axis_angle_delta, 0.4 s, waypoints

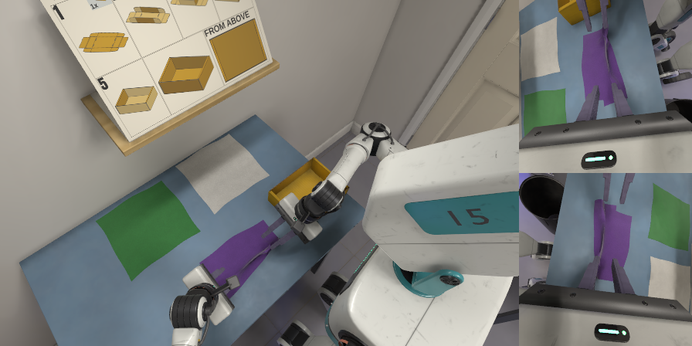R 376 48 79, 28 42 -87, 96 -10 27, 30. L 394 218 80, 20 -47 -86, -96 10 -27, 30. Base. Camera 183 332 969, 36 -41 -84, -73 -69 2

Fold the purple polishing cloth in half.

right position: 6.1 -0.9 -1.2; rotation: -0.27 0.96 -0.04 17.5
left position: 6.1 -1.4 -1.2; rotation: 0.47 0.88 0.07 17.7
base: 0.0 0.0 0.0
